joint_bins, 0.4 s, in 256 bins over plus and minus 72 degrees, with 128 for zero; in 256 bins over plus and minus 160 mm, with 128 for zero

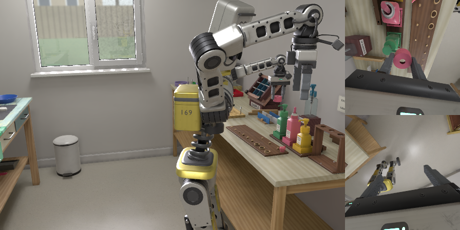R joints 8 136 17 96 141 -105 17, 302 -354 1331, 0 0 -100, 0 -100 0, 110. L joints 79 86 -62 87 -92 107 104, 365 536 1105, 0 1 -100, -97 -23 0, 44. Torso joints 475. Base. Camera 105 -1325 1534, -18 94 -28, 98 18 -1

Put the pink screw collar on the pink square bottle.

128 128 128 128 128 128 128 255 136 105 126 121 124 134 198 93 128 128 128 128
